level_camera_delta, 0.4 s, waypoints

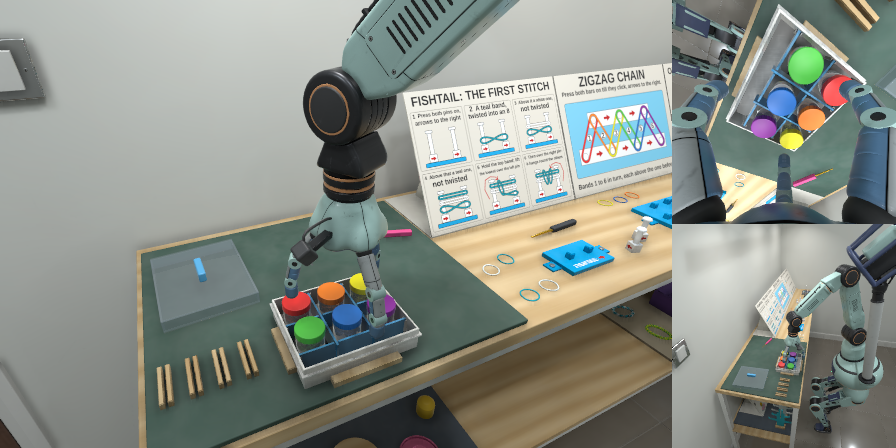R 14 348 411, 0 100 1, -46 -1 89, 133, tips 0 -75 147, 64 37 147, -64 37 147. Base. Camera 440, 0 51 86, 100 0 0

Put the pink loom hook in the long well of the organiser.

R500500550500442499470t500511500i484491500m516491500 B500500500
